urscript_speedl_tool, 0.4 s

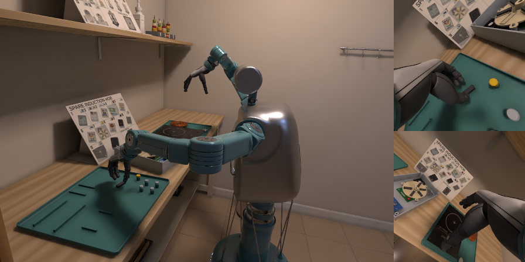R 7 200 1270, 0 100 0, -96 0 27, 96, tips 15 -12 123, 21 106 124, 4 106 125. L -274 489 818, -2 100 2, 88 3 -47, 29, tips 15 -25 124, 23 -70 125, 6 -69 125. Base. Camera 529, 2 32 95, 100 -6 0

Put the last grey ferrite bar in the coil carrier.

speedl(in_tool([0.000, 0.000, 0.000, 0.00, 0.00, 0.00]), a=5) # right
rq_move(0) # right
set_thumb([0.000, 0.000, 0.000]) # right
set_index([0.000, 0.000, 0.000]) # right
set_middle([0.000, 0.000, 0.000]) # right
speedl(in_tool([0.000, 0.000, 0.008, 0.00, 0.00, 0.00]), a=5) # left
rq_move(191) # left
set_thumb([0.000, -0.011, 0.000]) # left
set_index([0.000, -0.003, 0.000]) # left
set_middle([0.000, 0.001, 0.000]) # left
set_base([0.000, 0.000, 0.000])
